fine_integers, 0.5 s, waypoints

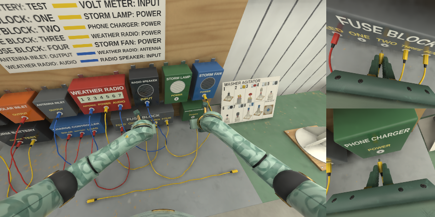R 552 -181 879, 57 9 -81, 17 -99 1, 11. L 505 101 879, 56 11 -82, 19 -98 0, 11. Base. Head 0 47. Camera 115 -1 1477, 68 0 -74, 0 -100 0
55166,-18072,87880,-29370,-2581,-9417,1147,50503,10094,87936,-29322,-2735,-9099,1143,0,0,0,-3,8262

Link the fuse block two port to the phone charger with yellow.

57621,-18440,87944,-29271,-2546,-9542,0,52754,10132,87915,-29362,-2711,-9000,0,-1,4,0,-3,8260
